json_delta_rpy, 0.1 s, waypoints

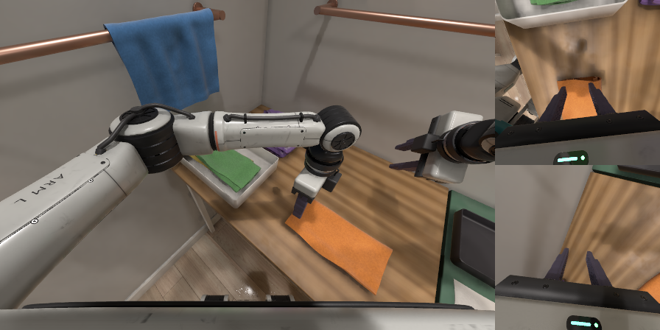R 460 -419 941, 56 -24 -79, -73 30 -61, 44. L 365 -159 844, -4 -4 -100, 77 -64 -1, 56. Base. Head 0 50. Camera 147 0 1279, 64 0 -77, 0 -100 0

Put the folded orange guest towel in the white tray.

{"right": {"position": {"x": 0.1, "y": 0.0, "z": -0.1}, "rotation": {"roll": 0.0, "pitch": -0.3, "yaw": 0.9}}, "left": {"position": {"x": -0.2, "y": -3.1, "z": -4.1}, "rotation": {"roll": -0.1, "pitch": -0.2, "yaw": 1.0}}}
